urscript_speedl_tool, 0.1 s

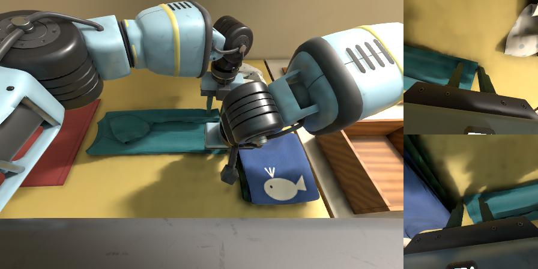R 54 374 193, -9 97 24, -100 -8 -4, 35. L 45 374 326, -8 99 -9, 100 8 3, 35. Base. Head 0 58. Camera 394, 0 85 53, 100 0 0

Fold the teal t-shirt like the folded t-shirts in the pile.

speedl(in_tool([0.000, 0.000, 0.000, 0.00, 0.00, 0.00]), a=5) # right
rq_move(175) # right
speedl(in_tool([0.000, 0.000, 0.000, 0.00, 0.00, 0.00]), a=5) # left
rq_move(175) # left
set_base([0.000, 0.000, 0.00])
set_head([0.00, 0.00])
